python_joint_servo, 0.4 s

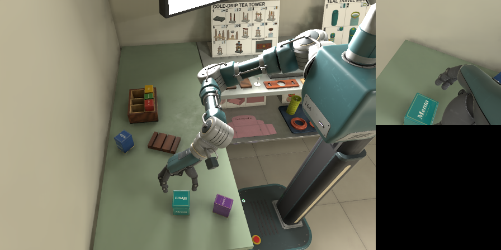R joints 59 22 -75 111 26 -86 95, 520 88 119, 5 30 -95, 99 -17 0, 73, tips 15 2 124, 24 91 126, 6 91 125, -10 40 66, -21 39 60. Torso joints 705. Base. Camera 544 430 787, -10 -66 -74, -99 15 0
arm.servo_j([1.027, 0.387, -1.301, 1.931, 0.451, -1.505, 1.654])
arm.gripper.move(0.073)
arm.move_thumb(0.015, 0.002, 0.124)
arm.move_index(0.024, 0.091, 0.126)
arm.move_middle(0.006, 0.091, 0.125)
arm.move_ring(-0.010, 0.040, 0.066)
arm.move_little(-0.021, 0.039, 0.060)
torso.move(0.705)
base.move(0.000, 0.000, 0.000)

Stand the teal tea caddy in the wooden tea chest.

arm.servo_j([1.018, 0.354, -1.309, 1.919, 0.425, -1.501, 1.686])
arm.move_middle(0.006, 0.090, 0.125)
